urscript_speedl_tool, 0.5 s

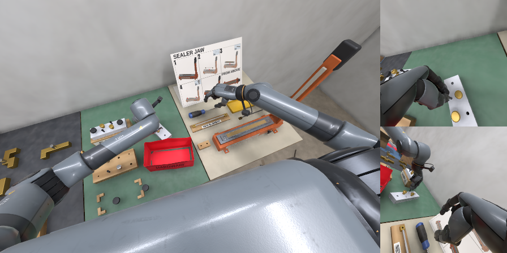R 104 541 443, -35 92 18, -82 -39 42, 24, tips 16 19 123, 26 73 125, 6 44 75, -13 40 67. L -211 649 389, 24 97 -2, 83 -22 -51, 0, tips 17 -42 123, 24 -53 124, 6 -55 124, -13 -41 60. Base. Camera 718, 0 87 50, 100 0 0

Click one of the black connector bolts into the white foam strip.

speedl(in_tool([0.000, 0.000, 0.000, 0.00, 0.00, 0.00]), a=5) # right
rq_move(193) # right
set_thumb([0.000, 0.000, 0.000]) # right
set_index([0.000, 0.000, 0.000]) # right
set_middle([0.000, 0.000, 0.000]) # right
set_ring([0.000, 0.000, 0.000]) # right
speedl(in_tool([0.008, 0.001, -0.006, -0.04, -0.22, -0.05]), a=5) # left
rq_move(255) # left
set_thumb([0.000, 0.000, 0.000]) # left
set_index([0.000, 0.000, 0.000]) # left
set_middle([0.000, 0.000, 0.000]) # left
set_ring([0.000, 0.000, 0.000]) # left
set_base([0.000, 0.000, 0.000])
